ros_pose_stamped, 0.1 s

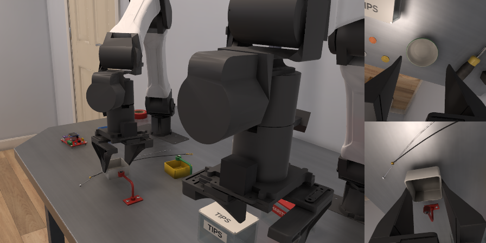R 344 -128 37, 6 11 -99, -98 20 -4, 50. L 400 296 124, 1 0 -100, -5 100 0, 75. Camera 721 465 367, -67 -68 -31, -72 70 3
right_pose: {position: {x: 0.3439, y: -0.1280, z: 0.0368}, orientation: {x: -0.633, y: 0.772, z: 0.023, w: 0.058}}
right_gripper: {position: 0.0497}
left_pose: {position: {x: 0.3998, y: 0.2957, z: 0.1242}, orientation: {x: -0.024, y: 1.000, z: 0.001, w: 0.007}}
left_gripper: {position: 0.0750}

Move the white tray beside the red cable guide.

right_pose: {position: {x: 0.3450, y: -0.1276, z: 0.0335}, orientation: {x: -0.634, y: 0.771, z: 0.023, w: 0.055}}
right_gripper: {position: 0.0459}
left_pose: {position: {x: 0.3996, y: 0.2956, z: 0.1241}, orientation: {x: -0.024, y: 1.000, z: 0.001, w: 0.007}}
